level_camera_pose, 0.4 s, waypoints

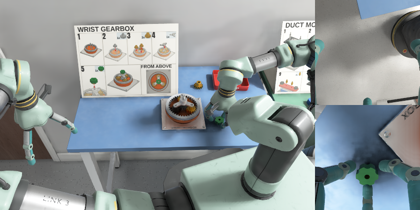R 230 784 652, 0 100 0, -28 0 96, 43, tips 0 -30 147, 26 15 147, -25 15 146. L -342 626 460, 0 100 0, 95 0 31, 142, tips 0 82 147, 71 -41 147, -71 -41 147. Camera 803, -1 73 68, 100 1 0
R558696413500600500472500596043t500500500i500500500m500500500 L414657365500600500595500531142t500500500i500500500m500500500

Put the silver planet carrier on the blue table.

R556683414500600500476500597038t500504499i495497498m503498499
